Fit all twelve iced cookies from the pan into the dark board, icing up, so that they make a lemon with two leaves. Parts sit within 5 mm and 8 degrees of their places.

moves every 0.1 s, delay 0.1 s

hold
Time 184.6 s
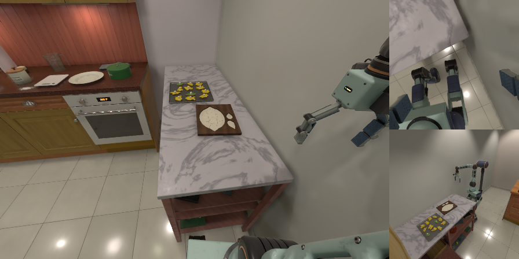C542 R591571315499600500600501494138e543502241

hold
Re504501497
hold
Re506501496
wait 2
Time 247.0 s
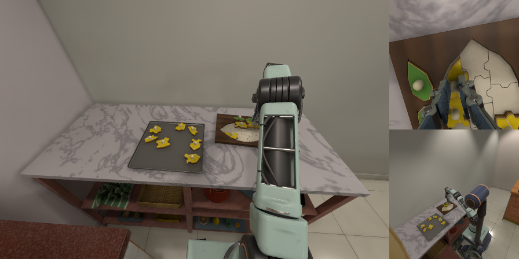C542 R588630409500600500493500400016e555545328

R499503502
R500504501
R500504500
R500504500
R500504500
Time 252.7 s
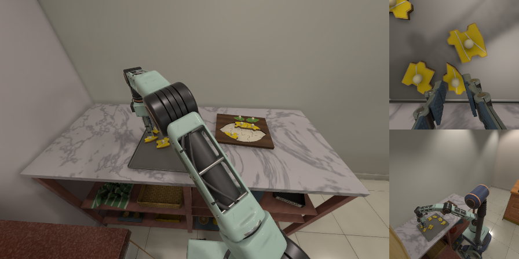C542 R444628385500600500519500402032e490545312

R498518500
R500513500
R500508500
R500503500
hold
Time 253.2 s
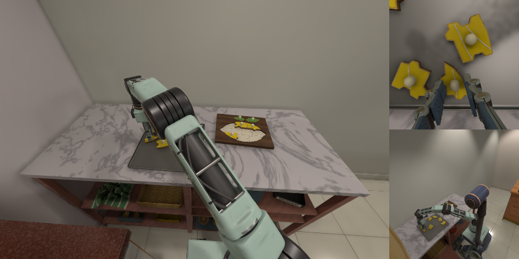C542 R443635385500600500519500402032e490547313

hold
R500500500500500500482
hold
hold
hold
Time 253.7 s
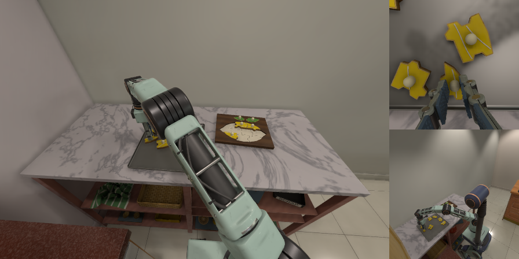C542 R443635385500600500519500402016e490547313

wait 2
R500498500
R500496500
R500490500
R501484500
R504478501500497500500
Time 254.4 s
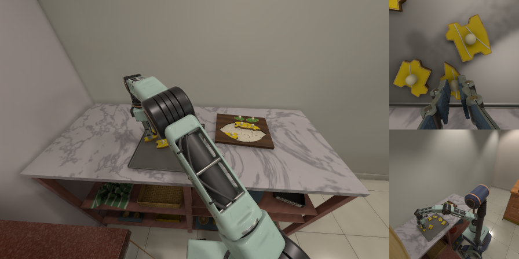C542 R443631385500600500519500402016e490546312

R509476502500493500500
R520479505500485500500
R530484508500477500500
R540491510500470500500
R546496511499465499500
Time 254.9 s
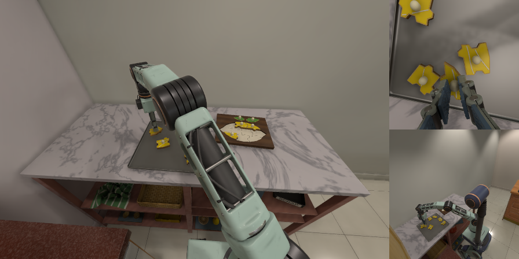C542 R456622388499600500550501414016e499538312

R550499512499462499500
R550500512499462500500
R551500512500461499500
R550500512500461499500
R550500512499460499500
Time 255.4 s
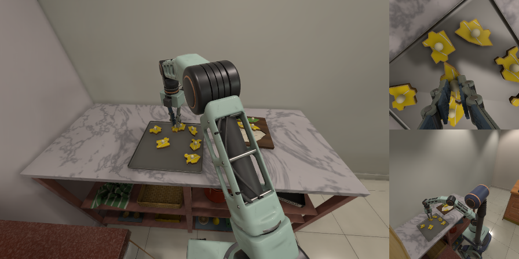C542 R483622395500600500595500468016e514532315

R551500513499460499500
R551500513500461499500
R551500512500461500500
R551500512499460500500
R550500512499461499500
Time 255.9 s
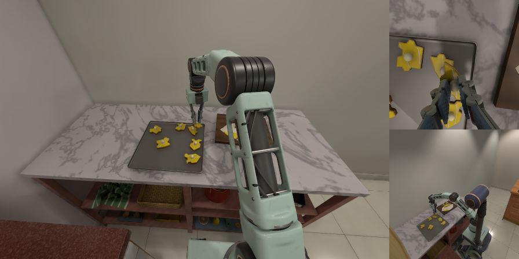C542 R510621402500600500591500540016e531532319

R551500513500461499500
R551500513500460499500
R550500512499461499500
R549501512499462500500
R548502512500463500500
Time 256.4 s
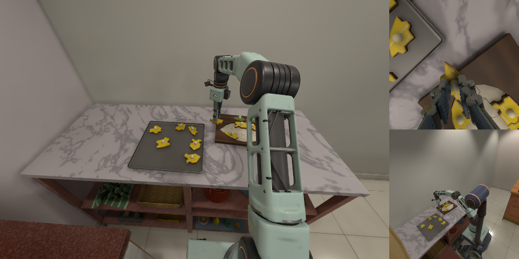C542 R535621409500600500547500588016e543535322

R545504511500465499500
R535507509500472499500
R525509507500480500500
R514510503500488500500
R506509501
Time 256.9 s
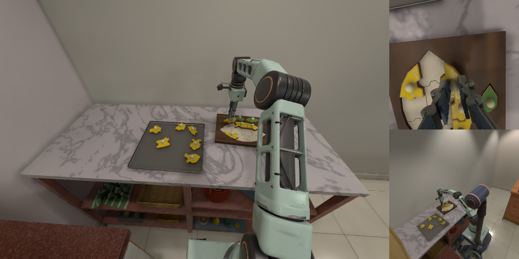C542 R554625414500600500497500600016e555543326

R501508501501498499500
R500507501
R500505500500500500500
R500504500
hold
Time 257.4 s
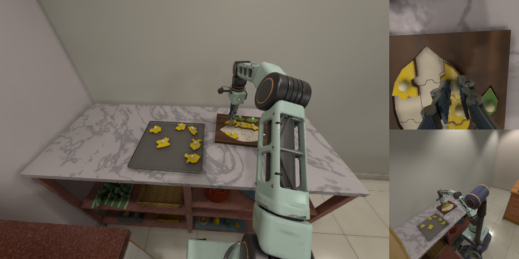C542 R555629414500600500494500600016e556544327

hold
hold
R500501499
R500501497
R500502497
R500503499
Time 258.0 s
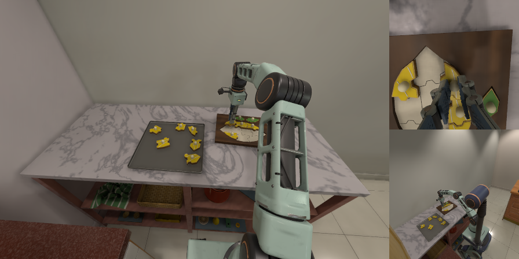C542 R555630413500600500494500600016e556543327

R500504500
R500504500
R500504500
R500504500
R500504500
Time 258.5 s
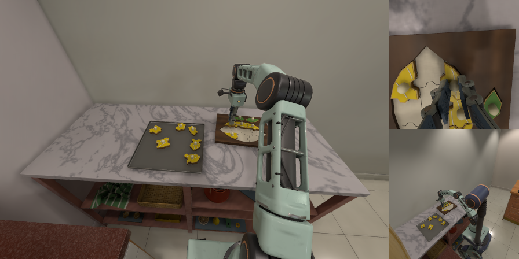C542 R555632413500600500494500600016e556544327

R500504500
R500504500
hold
hold
R500501500500500500511
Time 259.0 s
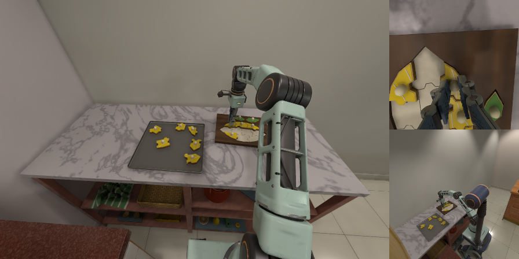C542 R555633413500600500494500600016e556544327

hold
hold
hold
hold
R500498500
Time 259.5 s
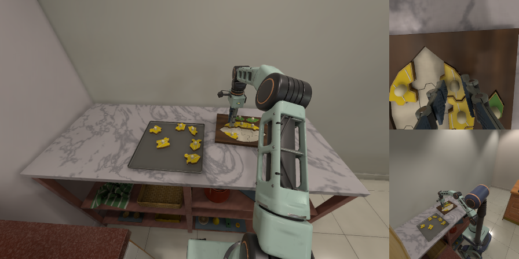C542 R555633413500600500494500600027e556544327

R500496500
R500490500
R499484499500501500500
R494479496500505500500
R486477491500511500505
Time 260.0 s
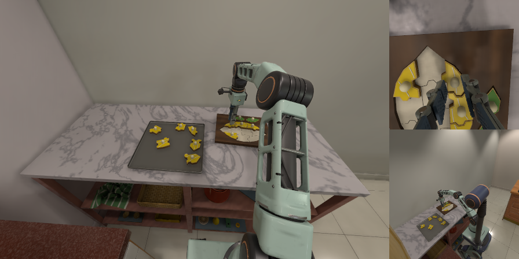C542 R555628413500600500496500600027e556543326

R475481484500520500500
R464487477500528500500
R455493470500536500500
R449497466500541501500
R446500464500543501500
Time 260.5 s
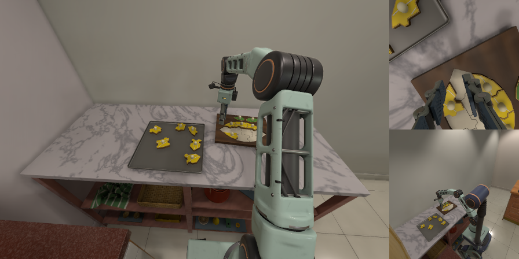C542 R537621401500600500544499590032e548530317

R446501465500543501500
R448504466500542500500
R452508468500539501500
R460511474500532501500
R470512481499525501500
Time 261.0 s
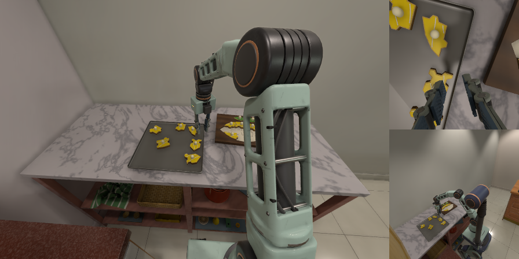C542 R510623382500600501594500535032e533519305

R483509489499515500500
R492505495500507500500
R497502498500503501500
hold
hold
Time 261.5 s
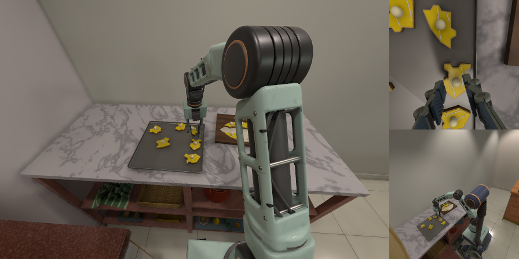C542 R503627378500600500599500515032e528518302

hold
R501507497
R501514494
R501518495
R500519498
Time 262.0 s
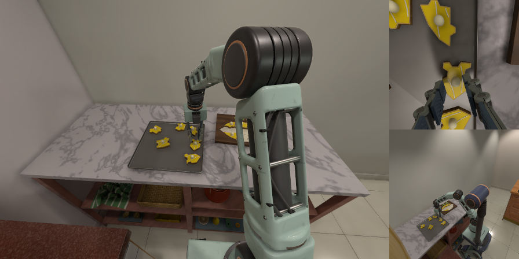C542 R503631376500600500599500515032e528518303

R500514500
R500507500
R500502500
hold
hold
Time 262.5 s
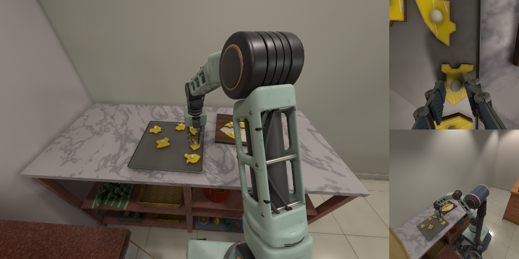C542 R503636376500600500599500515032e527520305

R500500500500500500482
hold
hold
hold
hold
hold
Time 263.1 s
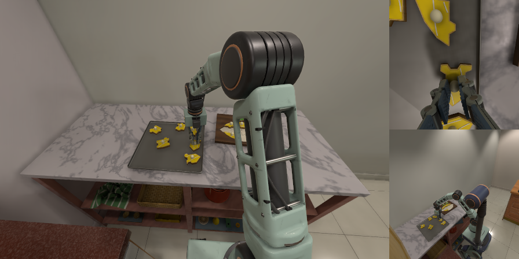C542 R503636376500600500599500515016e527520305

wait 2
R500498500
R500496500
R500490500
R501484500
R504478501500498500500
R509476502500495500500
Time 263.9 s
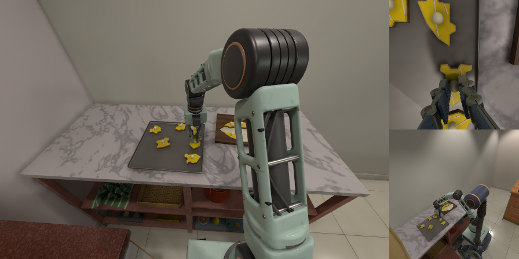C542 R503630376500600500599500515016e528518302

R520479504500490500500
R531484507499484499500
R542492510499478499500
R551497512500473500500
R557499512500471500500
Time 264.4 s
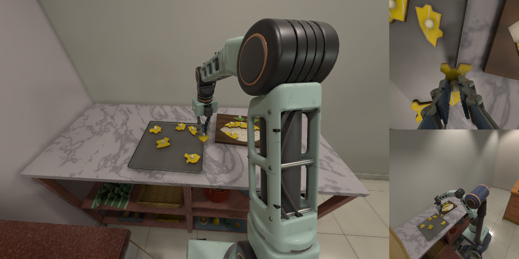C542 R519622380500600500590500543016e537516301

R557500512499470500500
R558501512499469499500
R557500512500470499500
R557499513500470499500
R557500513500470500500
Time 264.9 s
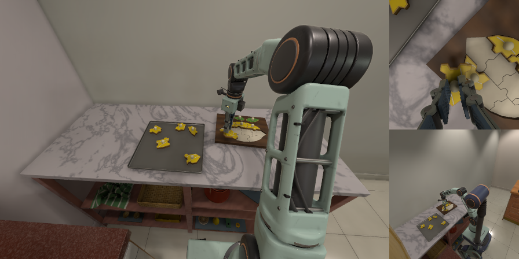C542 R551622387500600500553500585016e552520306

R557501513500470500500
R557500512500470499500
R553502512500471499500
R548505510500474500500
R539507508500480500500
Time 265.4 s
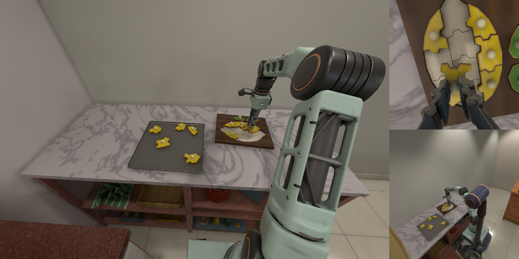C542 R581622394500600499500501600016e568530312

R526509506501486499500
R514510504501492499500
R506509502
R501508500500499500500
R500507500
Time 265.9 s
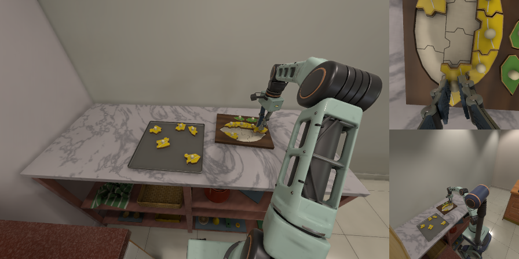C542 R591627397500600500482500598016e572534314

R500505500
R500503500
R499502500
hold
hold
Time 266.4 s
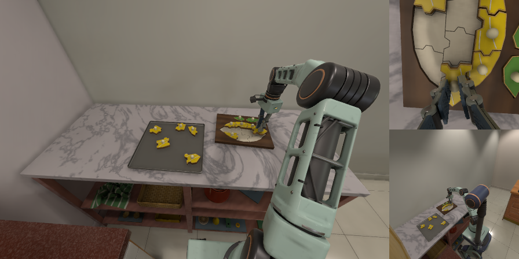C542 R591630397500600500482500598016e572535314

hold
R501500500
R501501501500501500500
R501502501
R500504500
R500504500
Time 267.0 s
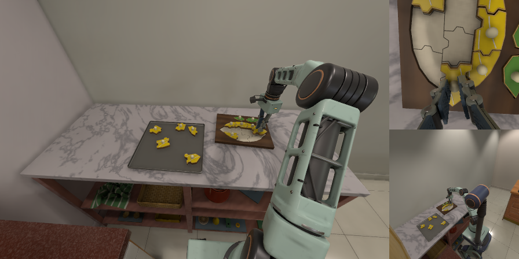C542 R591631397500600500483500598016e572535315

R500504500
R500504500
R500505500
R500505500
R500504500
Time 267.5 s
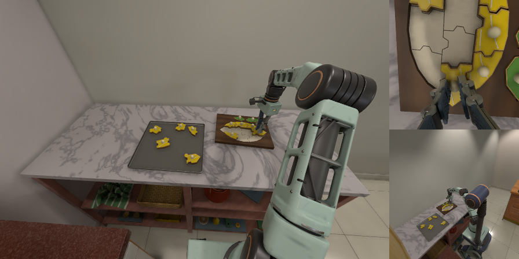C542 R591633397500600500483500598016e573536315

R500503500
hold
hold
R500500500
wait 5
R500500500500500500511
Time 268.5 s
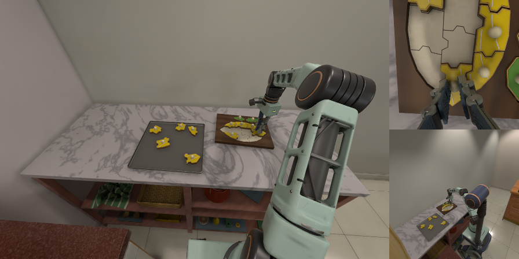C542 R591634397500600500483500598016e573536315

hold
hold
hold
R500499500
R500498500
R500493500
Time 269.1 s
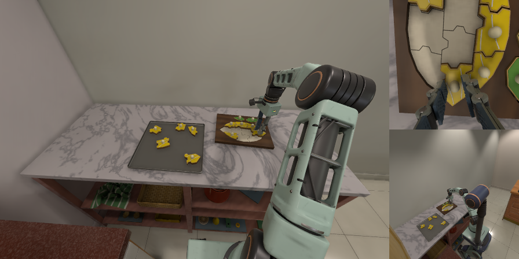C542 R591633397500600500483500598027e573536315

R500487500
R496481500500503500500
R490479501500507500500
R480480504500513500505
R468484506500521500500
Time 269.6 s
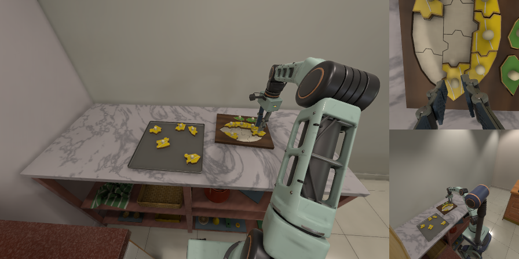C542 R588625397500600500490500599027e569532314

R455490507500529500500
R447495508500535500500
R444499509500538500500
R443500509501539500500
R443500508501539500500
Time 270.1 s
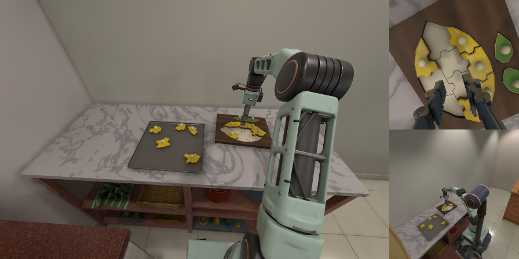C542 R562621401500600500548500587032e553529316

R443500508500539501500
R443500509500539501500
R443500509501539500500
R442500509501539500500
R442501509500539501500
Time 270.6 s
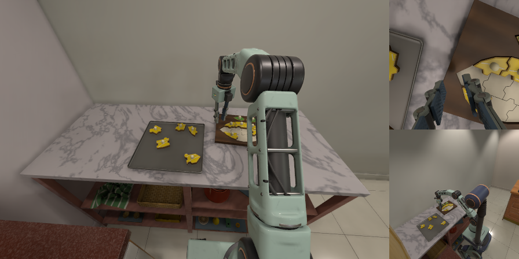C542 R530621405501600500595499532032e535532320

R444501509500539501500
R442500509501539501500
R443502509501538500500
R445506509501537500500
R452510508501533501500
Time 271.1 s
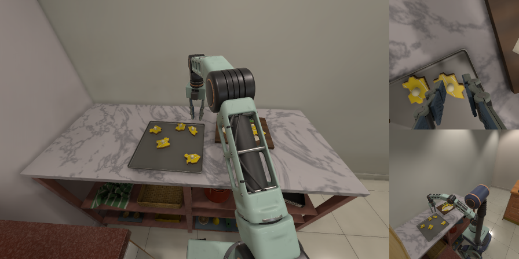C542 R502621409500600500595499468032e521541324

R464511506501526501500
R475510504501518501500
R486507502500509501500
R495503501500504501500
R499501501
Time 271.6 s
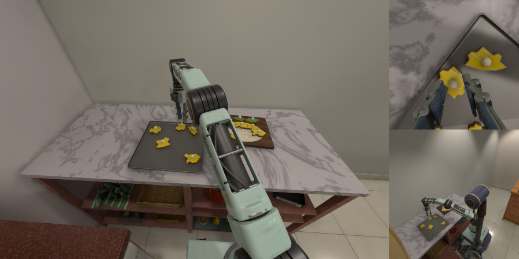C542 R484626412500600500573500432032e511552328

hold
hold
hold
R497507498
R494515496
R494519497
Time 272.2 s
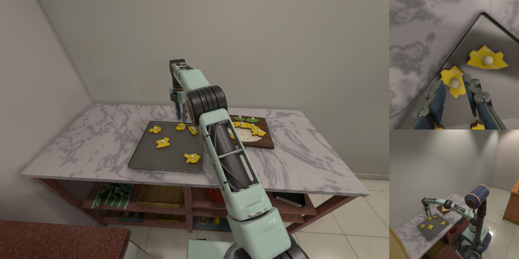C542 R483629411500600500573500431032e510552328

R498518499
R500514500
R500507500
R500502500
hold
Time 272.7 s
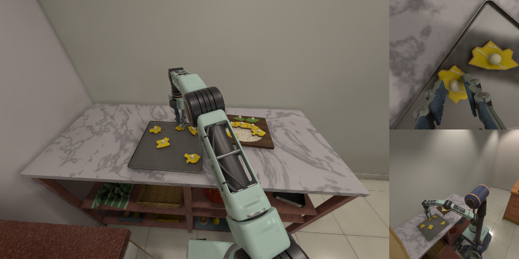C542 R482636411500600500573500431032e510553328

hold
R500500500500500500482
hold
hold
hold
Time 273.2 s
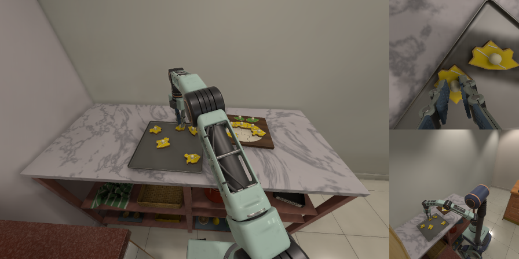C542 R482636411500600500573500431016e510553328

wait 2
R501498500
R501496500
R500490500
R500484500
R505478500500498500500
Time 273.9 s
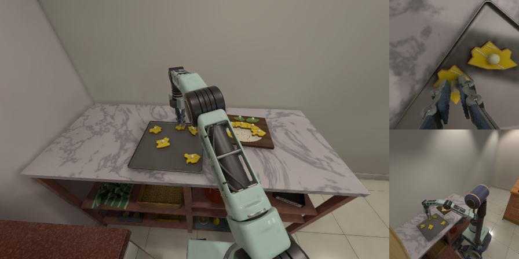C542 R482633411500600500573500431016e510552327

R512476499500494500500
R523479497500489500500
R534485495500483499500
R547491494499477499500
R556496493499473500500
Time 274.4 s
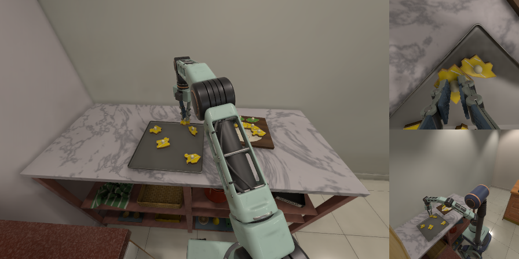C542 R492623410500600501583500444016e515544325

R560499493499472500500
R560499493499471500500
R560500493499470500500
R561500492500471499500
R561499492500471499500
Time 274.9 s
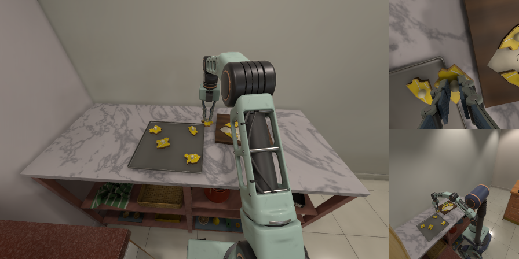C542 R527622406499600500600501499016e536532320

R559499493499471499500
R560501493499470500500
R559501493499471500500
R558501493500472499500
R552504494500475499500
